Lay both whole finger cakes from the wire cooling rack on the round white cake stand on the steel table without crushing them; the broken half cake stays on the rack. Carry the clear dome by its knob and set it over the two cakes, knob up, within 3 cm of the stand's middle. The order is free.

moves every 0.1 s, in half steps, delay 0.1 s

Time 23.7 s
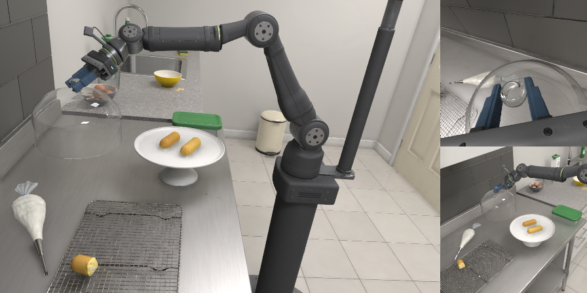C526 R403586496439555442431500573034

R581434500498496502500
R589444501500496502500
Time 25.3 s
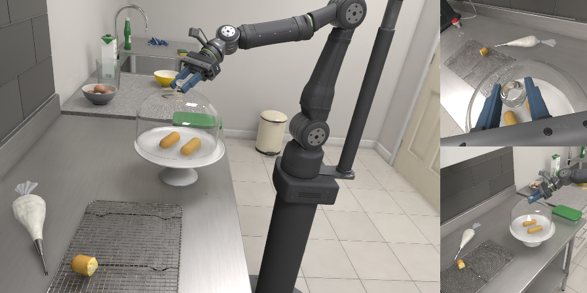C526 R478581496444554437425499566034

R506516501
R502510500
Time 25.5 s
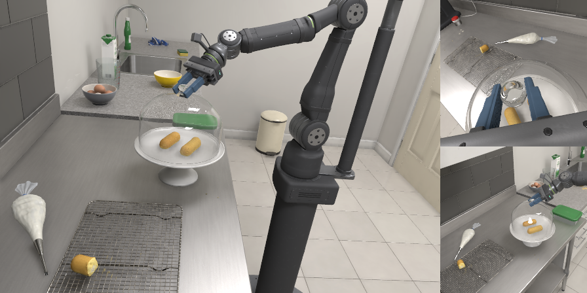C526 R479584496444554437425499566034

R502506500
R502502500
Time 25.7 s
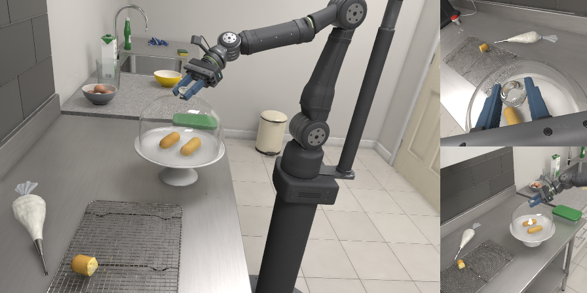C526 R479585496444554437425500566034

hold
hold
R500502500500500500518
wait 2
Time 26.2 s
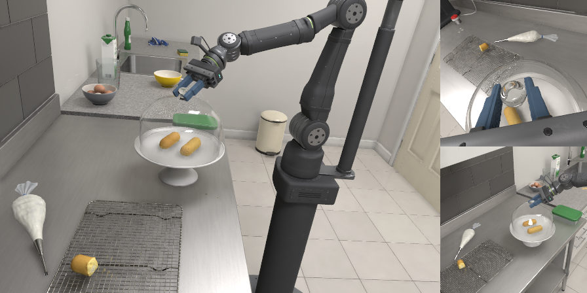C526 R479586496444554437425500566034

hold
hold
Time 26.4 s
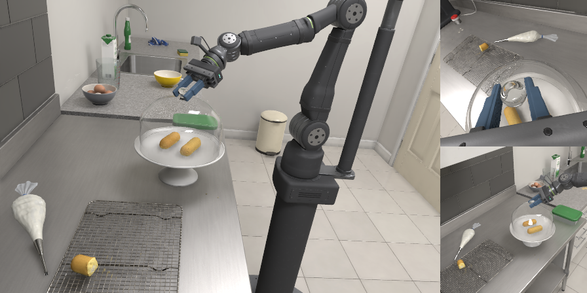C526 R479586496444554437425500566040

hold
R504496503500500500540
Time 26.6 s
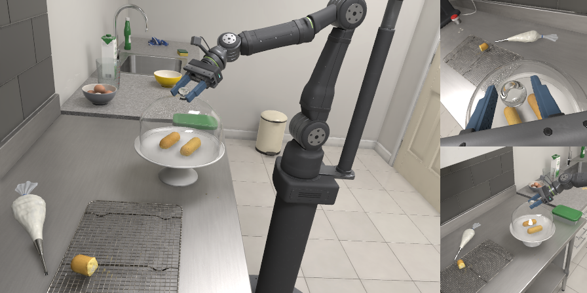C526 R479586496444554437425500566052

R508486510500500500540
R519468520500500500537
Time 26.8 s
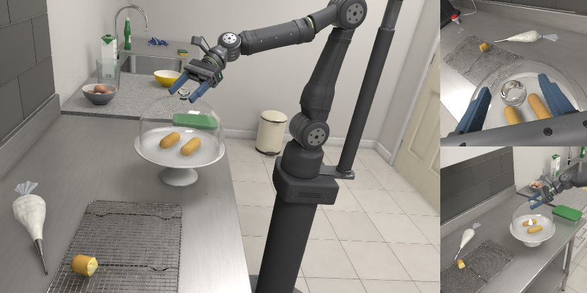C526 R479585496444554437425500566084

R527444531
R529428533
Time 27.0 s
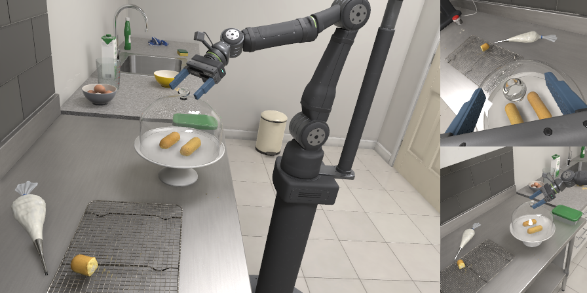C526 R482581499444554437425500566092

R525420531
R520428524
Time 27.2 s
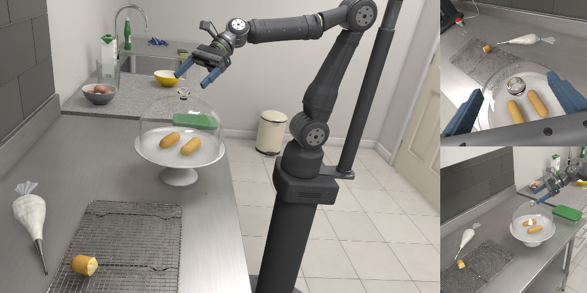C526 R485573502444554437425500566108

R516448515
R507472507
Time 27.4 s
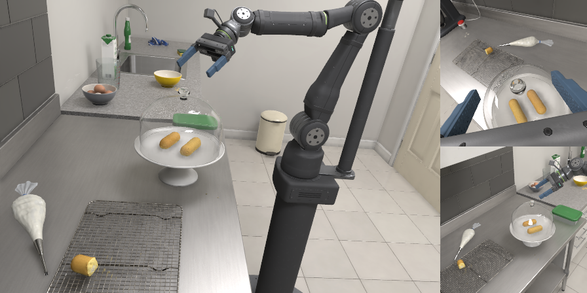C526 R487566505444554437425500566110

hold
hold
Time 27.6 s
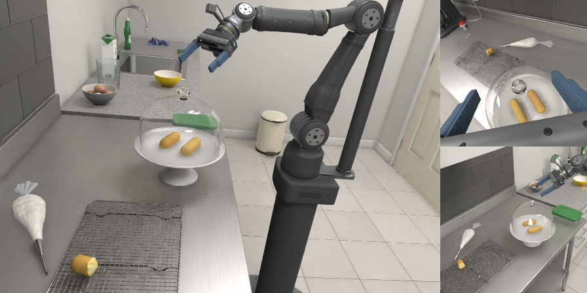C526 R487563506444554437425500566110

hold
R500500500
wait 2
R500502500
hold
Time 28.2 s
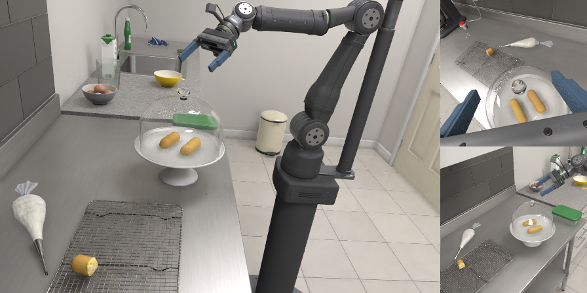C526 R487563506444554437425500566110

hold
hold
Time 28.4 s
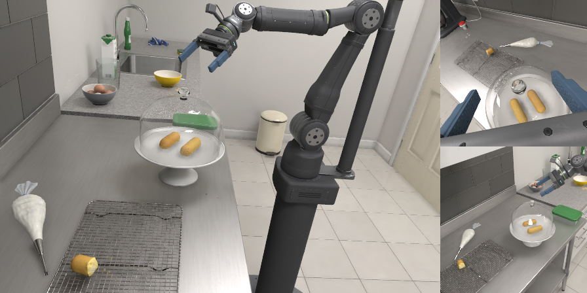C526 R487564506444554437425500566110

hold
hold
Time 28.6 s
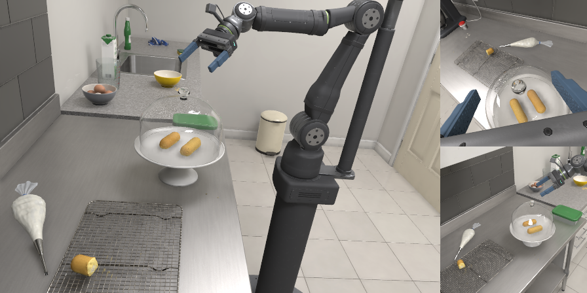C526 R487564506444554437425500566110

hold
hold
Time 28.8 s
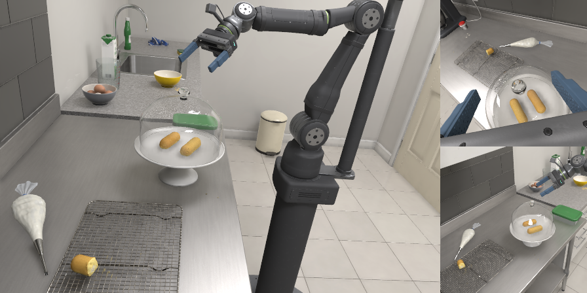C526 R487564506444554437425500566110

hold
hold
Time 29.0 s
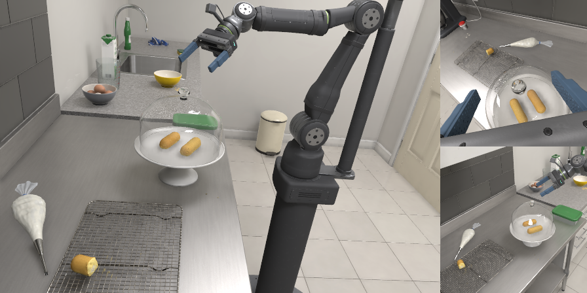C526 R487564506444554437425500566110

done
